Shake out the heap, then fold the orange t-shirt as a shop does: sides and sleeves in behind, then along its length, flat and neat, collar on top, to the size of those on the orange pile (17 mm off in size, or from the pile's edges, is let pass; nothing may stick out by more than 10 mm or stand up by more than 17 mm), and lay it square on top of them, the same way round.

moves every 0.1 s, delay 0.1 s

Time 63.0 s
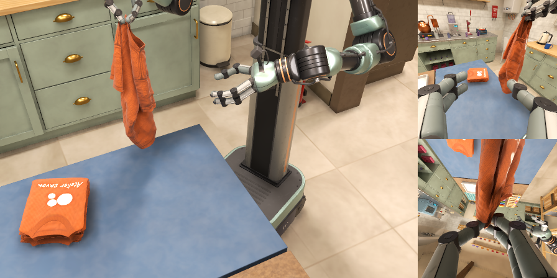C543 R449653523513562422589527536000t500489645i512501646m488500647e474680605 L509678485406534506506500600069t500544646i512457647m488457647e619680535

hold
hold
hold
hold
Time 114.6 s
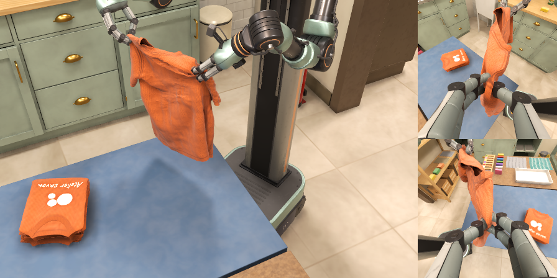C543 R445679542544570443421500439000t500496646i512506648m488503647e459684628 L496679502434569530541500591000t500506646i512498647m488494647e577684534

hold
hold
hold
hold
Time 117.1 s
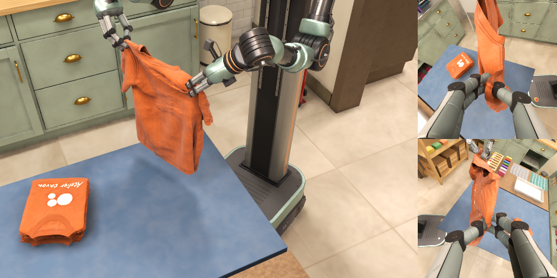C543 R442681538540572443439474425000t500496646i512506648m488503647e460683624 L493690498436572527561526575000t500506646i512498646m488494647e575685537

B500497505
B499492514
B499485524
R500499503 B498479532
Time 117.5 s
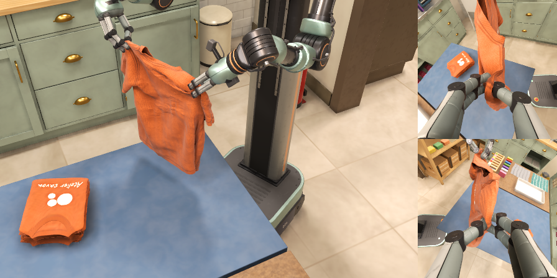C543 R444681536542572444442474423000t500496646i512506648m488503647e458683623 L496690497435572525558525578000t500506646i512498646m488494647e576685540

B498473542
B498469550
B498464557
B498460563
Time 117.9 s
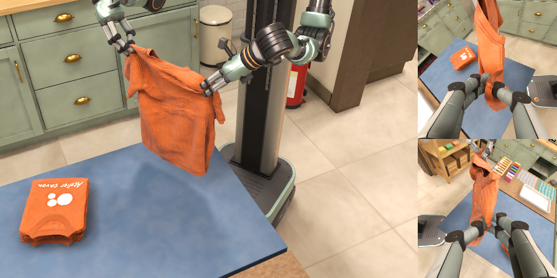C543 R448681530549572451453474416000t500496646i512506648m488503647e450683618 L504690499432572515547526585000t500506646i512498646m488494647e578685551

B498456571
B499453576
B499450579
B499449581
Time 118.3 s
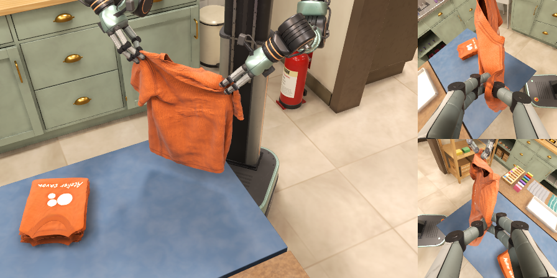C543 R456681521558572462472474407000t500496646i512506648m488503647e439683607 L518690503431572501527526593000t500506646i512498646m488494647e578685570

B499447585
B499447586
B498446587
B498447585
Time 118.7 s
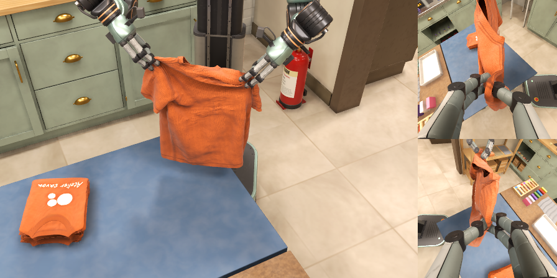C543 R467681513566572478496474404000t500496646i512506648m488503647e430683593 L531690511433572484504526597000t500506646i512498646m488494647e574685590

B499448583
B499450579
B498454574
B498457568
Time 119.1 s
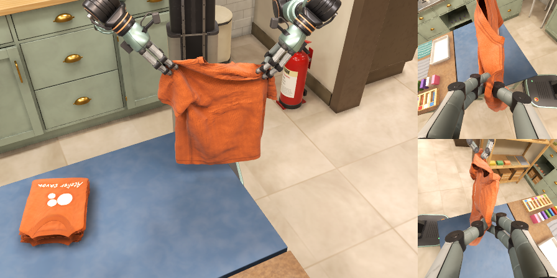C543 R480681508570572495520474406000t500496645i512506648m488503647e425683578 L543690522439572467480526594000t500506646i512498646m488494647e566685608

B498461562
B499465556
B498471548
B499475540
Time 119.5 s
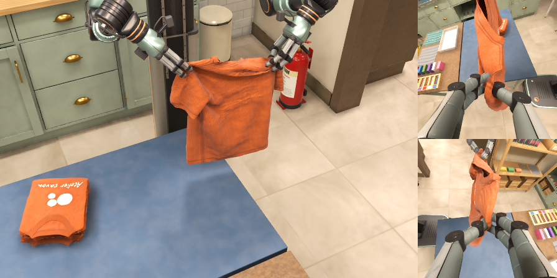C543 R489681507569572506535474410000t500496645i512506648m488503647e423683566 L549690530445572458465526590000t500506646i512498646m488494647e557685620

B498481531
B499487521
Ri500474485 B499493511
B501495503
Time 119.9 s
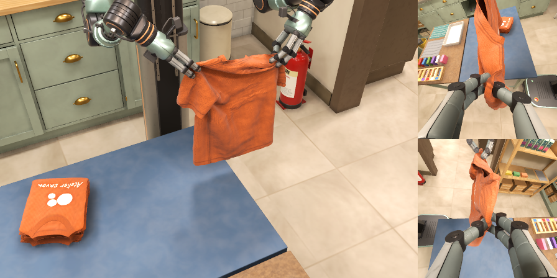C543 R492681507569572510539474412000t500497645i512506648m488503647e423683561 L550690533447572455461526588000t500506646i512498646m488494647e553685624

B502489500
B504476500
B507462500
B509450499
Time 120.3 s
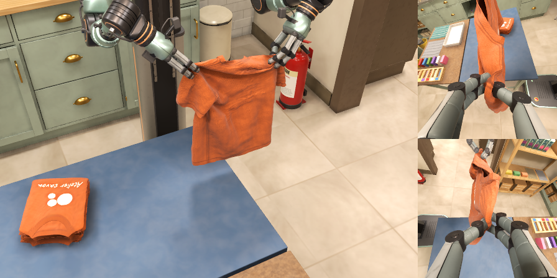C543 R488681503568572509539474412000t500497645i512506648m488503647e416683557 L546690530446571455460526588000t500506646i512498646m488494647e546685619

B511441499
B511435499
B512436500
B512436500
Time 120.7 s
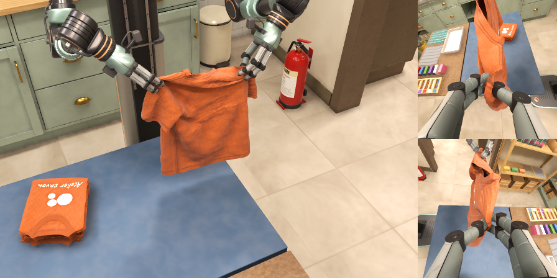C543 R462681487569572509539474412000t500497645i512506648m488503647e394683542 L521690513447572456461526588000t500506646i512498646m488494647e525685604

B511442500
B509447499
B507458499
B506468500
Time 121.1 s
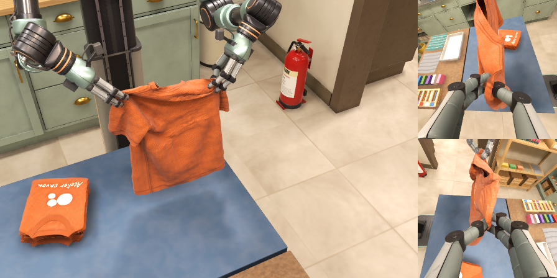C543 R444681474569572509539474412000t500497645i512506648m488503647e376683529 L502690500447572456461526588000t500506646i512498646m488494647e506685591

B504481500
hold
hold
hold
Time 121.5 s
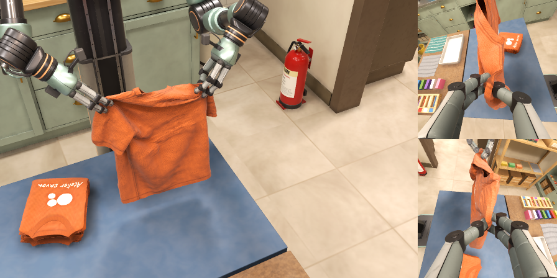C543 R440681471569572509539474412000t500497645i512506648m488503647e372683527 L499690497447572456461526588000t500506646i512498646m488494647e503685589

hold
hold
hold
hold
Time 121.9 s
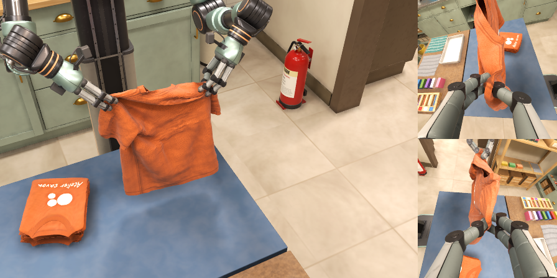C543 R441681472569572509539474412000t500497645i512506648m488503647e372683527 L499690498447572456461526588000t500506646i512498646m488494647e502685588

hold
hold
hold
hold
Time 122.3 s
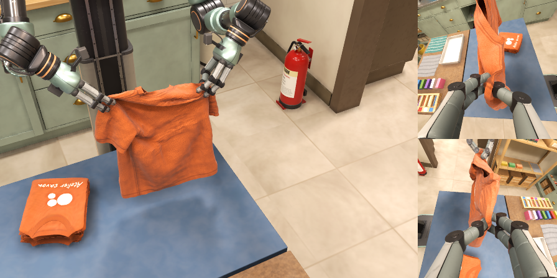C543 R441681472569572509539474412000t500497645i512506648m488504648e372683526 L499690498447572456461526588000t500506646i512498646m488494647e502685588

hold
hold
hold
hold
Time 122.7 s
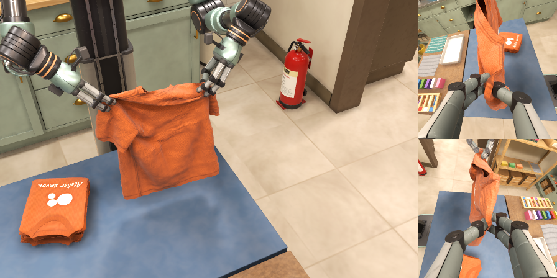C543 R440681471569572509539474412000t500497645i512506648m488503647e372683526 L499690498447572456461526588000t500506646i512498646m488494647e502685588

hold
hold
hold
hold
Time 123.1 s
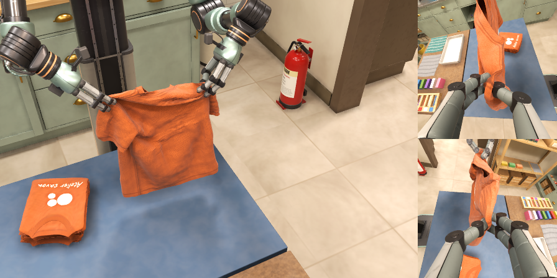C543 R441681472569572509539474412000t500497645i512506648m488503647e372683526 L499690498447572456461526588000t500506646i512498646m488494647e502685588

hold
hold
hold
hold
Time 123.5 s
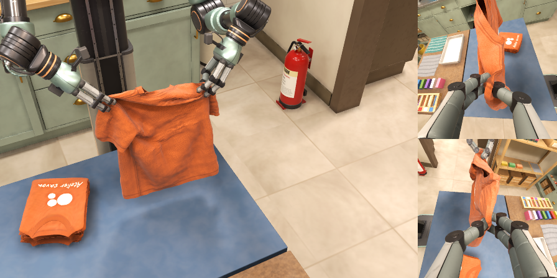C543 R441681472569572509539474412000t500497645i512506648m488503647e372683526 L499690498447572456461526588000t500506646i512498646m488494647e502685588

hold
hold
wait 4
R503499496499500499500 L503500497499500499500
R506500491497500499500 L506501491497500499500
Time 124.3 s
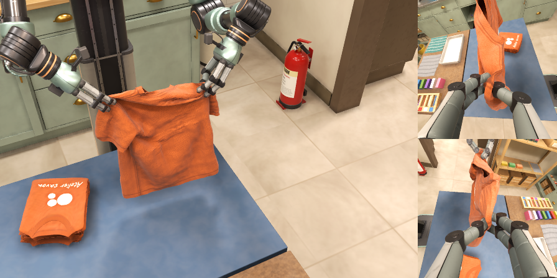C543 R441681471569571509539473412000t500497645i512506648m488503647e372683526 L500690497447572455461526588000t500506646i512498646m488494647e502685588

R510502485495500498500 L510502485495500498500
R513503481494500497500 L514503481494500497500
R515504478494500497500 L516505478494499497500
R515505478493500497500 L515506478493499497500
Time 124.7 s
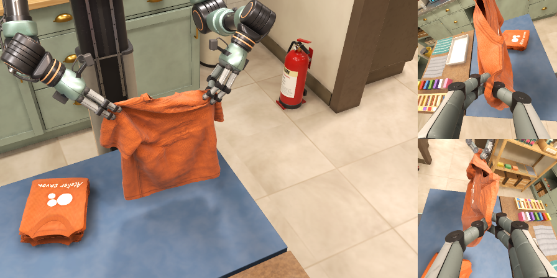C543 R446683463572570504538466414000t500497645i512506648m488503647e376681524 L505692489449570450462534586000t500506646i512498646m488494647e504683585

R515506478493500497500 L514507479493500497500
R514506479493500497500 L514507479493500497500
R513507478493500497500 L514508479493499497500
R513508478493500497500 L514509479493499497500
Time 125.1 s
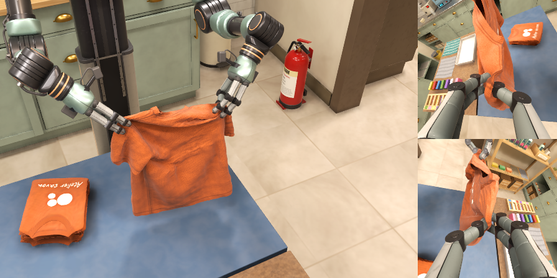C543 R453686453574567498537456418000t500497645i512506648m488503647e380678522 L511696480452567443463543582000t500506646i512498646m488494647e505680581

R513509479493500497500 L514510479493500497500
R513509480493500497500 L513510480493500497500
R513510479493500497500 L513511480493499497500
R512510479493500497500 L513511480493499497500
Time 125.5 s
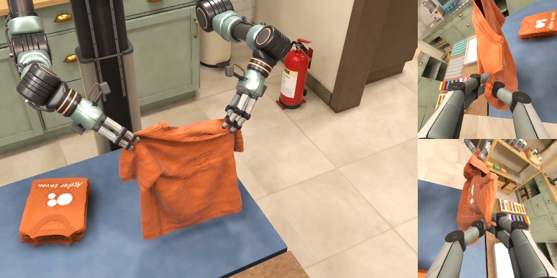C543 R459690444577563492535448423000t500497645i512506648m488503647e384675519 L517700470454563437465552578000t500506646i512498646m488494647e507677577

R512513480493501497500 L512513480493499497500
R511514482494501497500 L511513481494500497500
R509512486495500498500 L509511485495500497500
R505507490496500498500 L506507490496500498500
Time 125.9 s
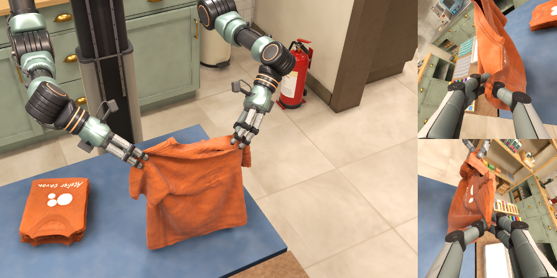C543 R464696435579559487533440427000t500497645i512506648m488503647e387671517 L522706461457559432467561573000t500506646i512498646m488494647e508671572

R502503496 L502504496
R499500500 L500500500
L499498502500499499500
hold
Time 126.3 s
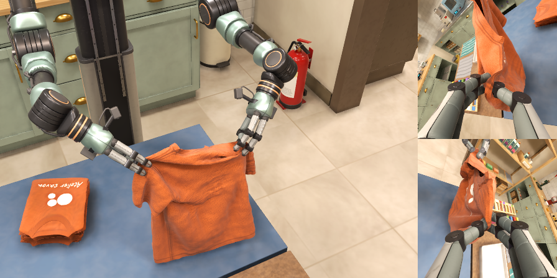C543 R464697434580559486532439428000t500497645i512506648m488503647e387671516 L523707460458559431467561572000t500506646i512498646m488494647e509670571

hold
hold
hold
hold
